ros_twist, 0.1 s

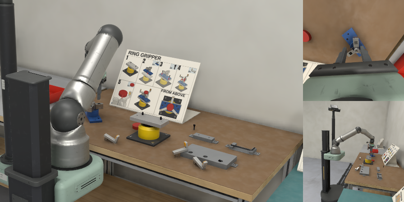R 574 329 963, 0 0 -100, -35 94 0, 42. Base. Camera -1106 -1050 1691, 80 50 -32, 55 -84 4

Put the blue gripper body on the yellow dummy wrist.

twist: {linear: {x: -0.010, y: 0.019, z: -0.041}, angular: {x: 0.00, y: 0.00, z: 0.04}}
gripper: {position: 0.042}
cmd_vel: {linear: {x: 0.000, y: 0.000}, angular: {z: 0.00}}
